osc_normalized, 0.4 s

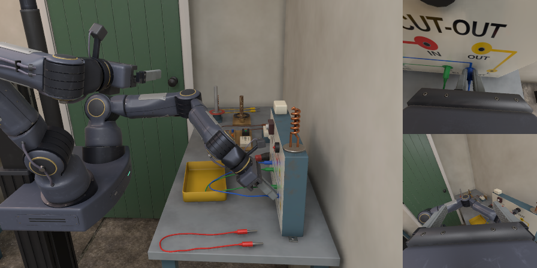R 330 -205 486, 32 94 -13, 94 -33 -12, 110. L 677 -95 79, 69 0 -73, -1 -100 0, 13. Base. Camera 573 -1003 625, -11 93 -36, 99 9 -5

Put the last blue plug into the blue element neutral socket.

[-0.005, 0.000, 0.001, 0.000, 0.000, 0.000, -1.00, -0.001, 0.004, 0.003, -0.001, 0.012, -0.010, 0.50, 0.000, 0.000, 0.000]
